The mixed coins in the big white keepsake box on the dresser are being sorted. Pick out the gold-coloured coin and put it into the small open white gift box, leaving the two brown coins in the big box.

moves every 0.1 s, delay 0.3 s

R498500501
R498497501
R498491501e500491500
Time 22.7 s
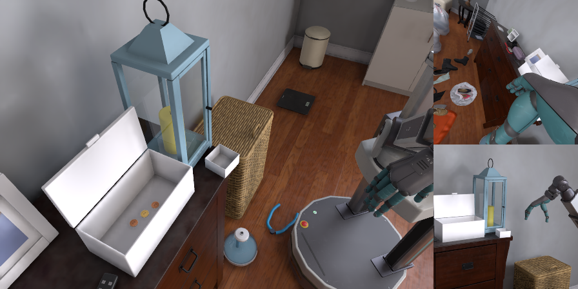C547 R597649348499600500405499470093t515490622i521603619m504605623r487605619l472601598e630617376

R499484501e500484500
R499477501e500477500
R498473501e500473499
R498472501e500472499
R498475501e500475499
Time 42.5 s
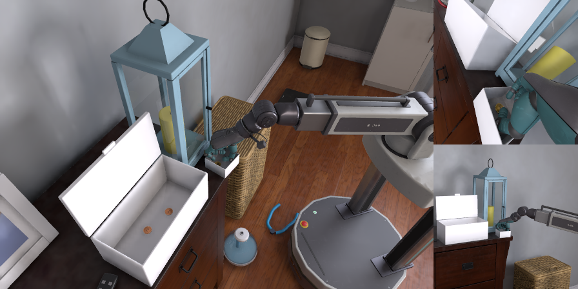C547 R498703426481598493403480488007t518529604i518567605m507535584r492530575l482531566e558663440

R499474500l500500502
R499482501l500500501
hold
hold
R499500500
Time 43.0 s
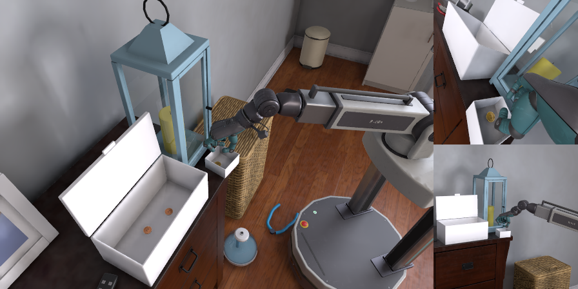C547 R498690425481598493403480488008t517529604i518567605m507536586r492531578l482532570e558653439

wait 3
R499501500
hold
hold
R500500500
hold
R500500498
R503502490
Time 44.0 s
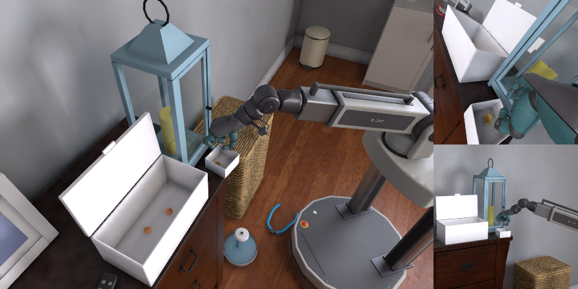C547 R498689425481598493403480488008t517529604i518567605m507536586r492531578l482532570e558653439

R507504480500501501500
R512506468501501502500
R516507458501500503500
R516509452501500502500
R513509450501500502500
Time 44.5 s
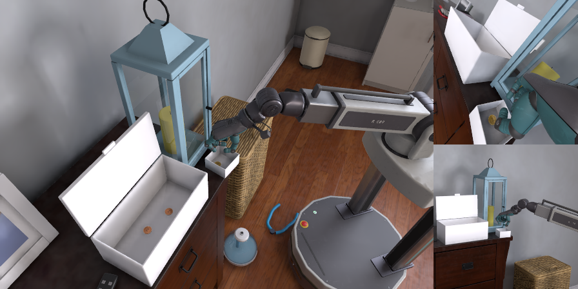C547 R500690420479598493403479489008t517529604i518567605m507536586r492531578l482532570e561654433

R507509448502501501500
R501509447
R493510448501500498500
R486509450501500496500
R480508451501501495500
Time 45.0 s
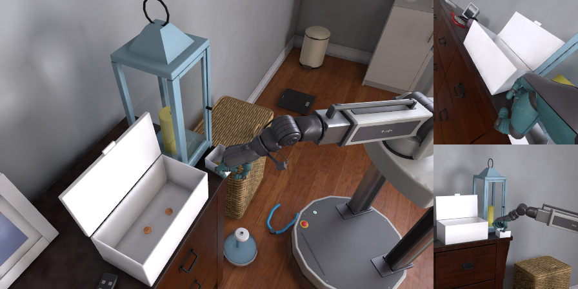C547 R507695394476597497404476490008t517529604i518567605m507536586r492531578l482532570e567659410

R476509452501501495500
R473509454500500495500
R471508457500500494500
R472507461500500494500
R474506467499500495500
